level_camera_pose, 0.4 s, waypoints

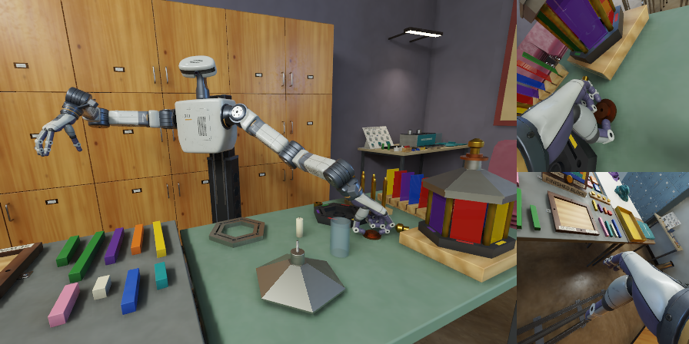R -734 85 906, 0 100 0, -36 0 -93, 96, tips 15 -12 123, 21 106 124, 4 106 125, -13 107 122, -28 104 102. L 343 366 704, -1 100 -1, -99 -1 11, 25, tips 16 -19 107, 17 -75 108, 6 -43 74, -10 -40 66, -21 -39 59. Base. Camera 368, -1 21 98, 100 4 0
R316521476500600500464500407096t500500500i500500500m500500500r500500500l500500500 L586591426499600499401499511025t500500500i500500500m500500500r500500500l500500500 B500500500

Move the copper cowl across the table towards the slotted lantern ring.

L586592426499600499401499511018t500496500i500505500m500499500r500500501
